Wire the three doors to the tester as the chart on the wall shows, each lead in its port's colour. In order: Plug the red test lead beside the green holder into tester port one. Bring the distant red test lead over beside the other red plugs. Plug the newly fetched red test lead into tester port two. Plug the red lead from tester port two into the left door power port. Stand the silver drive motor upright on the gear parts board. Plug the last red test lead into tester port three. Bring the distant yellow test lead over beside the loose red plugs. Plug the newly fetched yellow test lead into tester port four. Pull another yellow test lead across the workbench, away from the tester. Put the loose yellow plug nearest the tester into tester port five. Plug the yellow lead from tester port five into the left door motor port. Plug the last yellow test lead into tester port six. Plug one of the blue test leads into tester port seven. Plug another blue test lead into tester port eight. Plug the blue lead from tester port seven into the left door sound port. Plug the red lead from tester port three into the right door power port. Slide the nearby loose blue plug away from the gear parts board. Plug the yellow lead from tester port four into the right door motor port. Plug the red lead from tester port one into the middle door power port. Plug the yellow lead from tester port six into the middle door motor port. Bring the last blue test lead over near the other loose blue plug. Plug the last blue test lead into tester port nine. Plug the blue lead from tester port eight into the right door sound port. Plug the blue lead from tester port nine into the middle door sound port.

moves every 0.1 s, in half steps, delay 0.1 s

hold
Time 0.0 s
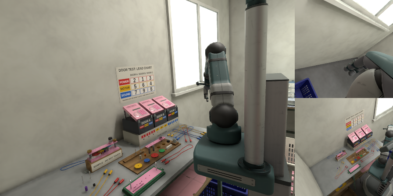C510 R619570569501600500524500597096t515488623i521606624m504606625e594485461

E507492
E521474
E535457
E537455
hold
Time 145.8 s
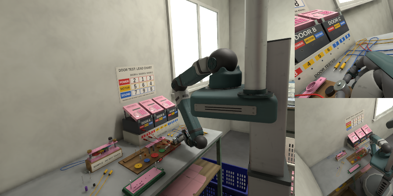C510 R537622502419540543546498589009t518529607i518563608m506544568e551526492

R500504500
R500504500
R500502500
hold
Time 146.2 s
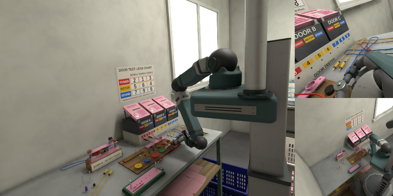C510 R537623502419540543546498589009t518529607i518563608m506544568e551527492

hold
Ri500497499m500500501
Rt499498500i499501499m500500503
Rt499495500i499506499m500500505
Rt499494500i499508500m500500505
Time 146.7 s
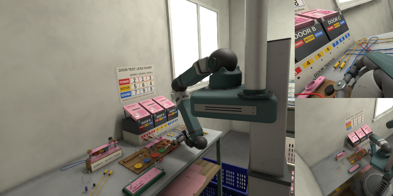C510 R537623502419540543546498589012t518527607i517565608m506544571e551527492

Rt499495500i499506500
hold
hold
hold
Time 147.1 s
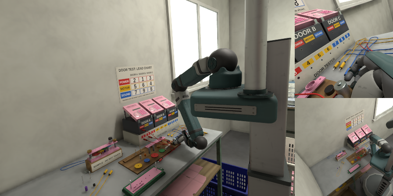C510 R537623502419540543546498589020t517522607i517571608m506544574e551527492

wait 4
R504496499
R509492495502502499500
R512486492
R513482491500502500500
R515472493500504500500
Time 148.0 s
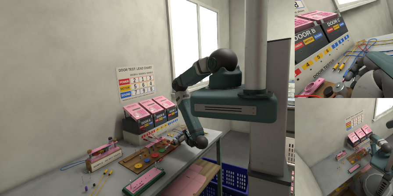C510 R539620501420540544548498588020t517522607i517571608m506544574e552526493

R518466493499504496500
R520468499496500480500
R521474503494496463500
R523482509492488448500
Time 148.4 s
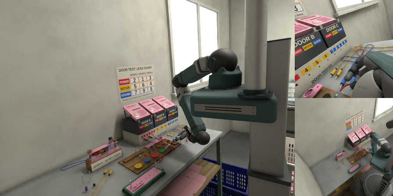C510 R543615500425549544548495588020t517522607i517571608m506544574e555517496

R528486510489482438500
R529486512485476434500
R529486512483472435500
R526488512483470441500
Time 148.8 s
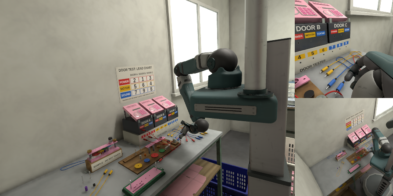C510 R551613502453584527527484595020t517522607i517571608m506544574e560496500

R525490510484470448500
R518492508487476464500
R512494505490484477500
R505496503495492488500
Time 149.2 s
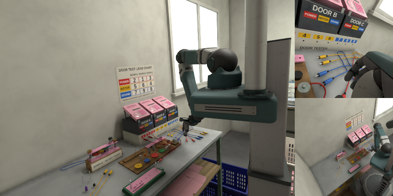C510 R555612503473595513507488599020t517522607i517571608m506544574e563483499

hold
R500500500
hold
R500500500502498499500t501505500i501495500
R501504507504488489500
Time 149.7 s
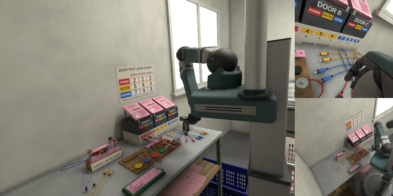C510 R556612503476596511505489599020t517522607i517571608m506544574e563482499

R502510511509476477500i501495500
R506512522517458459500t500502500
R508510527522442443500t500502500
R508506530527434434500t500499500
